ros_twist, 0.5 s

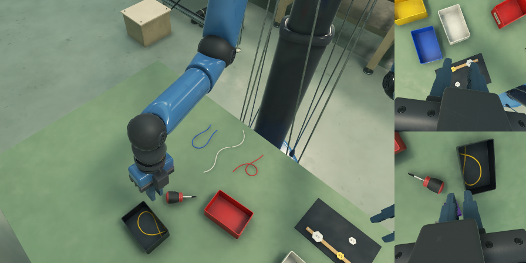R 542 -305 969, 15 -1 -99, 84 -53 13, 13. L 523 191 1080, 26 -43 -86, -86 -52 0, 28. Base. Camera 787 -114 1634, -56 -17 -81, -29 96 0

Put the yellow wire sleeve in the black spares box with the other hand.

right_twist: {linear: {x: -0.002, y: 0.002, z: 0.003}, angular: {x: 0.00, y: 0.00, z: 0.00}}
right_gripper: {position: 0.013}
left_twist: {linear: {x: 0.000, y: 0.000, z: 0.000}, angular: {x: 0.00, y: 0.00, z: 0.00}}
left_gripper: {position: 0.028}
cmd_vel: {linear: {x: 0.000, y: 0.000}, angular: {z: 0.000}}
